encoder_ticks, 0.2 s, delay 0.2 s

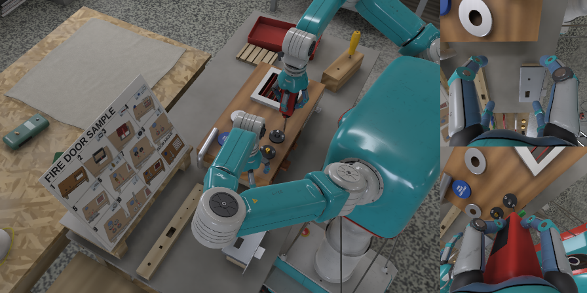R joints 116 26 -77 99 -64 83 86, 318 46 290, -1 2 -100, -98 -18 1, 35, tips 0 -24 121, 24 0 122, 0 24 122, -24 0 122. L joints 93 85 -85 140 -79 78 -54, 303 280 195, -1 0 -100, -60 -80 0, 109, tips 0 61 123, 61 0 123, 0 -61 123, -61 0 124. Torso joints 441. Base. Camera -56 842 1229, 37 -47 -80, -79 -62 -1
3371,2339,1169,3172,1320,2988,3028,35,0,-24,121,24,0,122,0,24,122,-24,0,122,3107,3018,1084,3646,1149,2933,1432,109,0,61,123,61,0,123,0,-61,123,-61,0,124,441,0,0,2048

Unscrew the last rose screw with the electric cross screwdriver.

3329,2484,1211,3288,1326,3029,2865,20,0,6,102,-18,1,88,0,-18,88,18,0,89,3139,2764,1076,3577,1117,2916,1623,85,0,52,123,43,0,123,0,-44,123,-45,0,123,441,0,0,2048
